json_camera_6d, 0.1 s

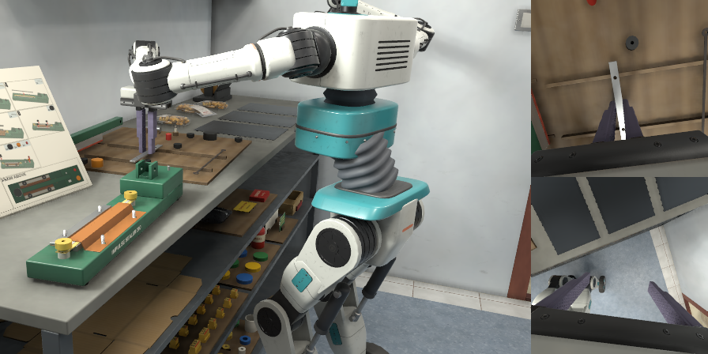R 223 -349 1896, -5 95 30, 72 -17 67, 128. L -326 -78 1493, -5 95 30, 98 12 -19, 15. Base. Camera 428, 5 -95 -30
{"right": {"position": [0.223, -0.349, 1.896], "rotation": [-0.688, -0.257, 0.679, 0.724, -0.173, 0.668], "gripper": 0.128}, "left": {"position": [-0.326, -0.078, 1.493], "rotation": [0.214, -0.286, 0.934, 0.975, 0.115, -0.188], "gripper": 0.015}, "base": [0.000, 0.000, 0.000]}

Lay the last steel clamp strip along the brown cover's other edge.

{"right": {"position": [0.223, -0.349, 1.896], "rotation": [-0.688, -0.257, 0.679, 0.724, -0.173, 0.668], "gripper": 0.128}, "left": {"position": [-0.325, -0.092, 1.485], "rotation": [0.214, -0.286, 0.934, 0.975, 0.115, -0.189], "gripper": 0.000}, "base": [0.000, 0.000, 0.000]}
